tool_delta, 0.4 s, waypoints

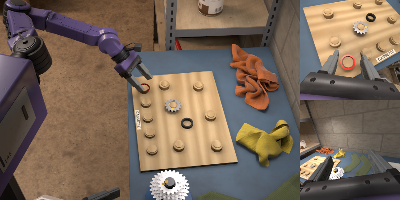R -59 855 401, 89 7 45, 46 -9 -88, 94. L -24 1151 1060, 62 72 -32, -46 0 -89, 58. Base. Camera 1210, 0 76 65, 100 0 0

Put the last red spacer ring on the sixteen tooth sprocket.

R500500499 L488498512500500500500 B500500500
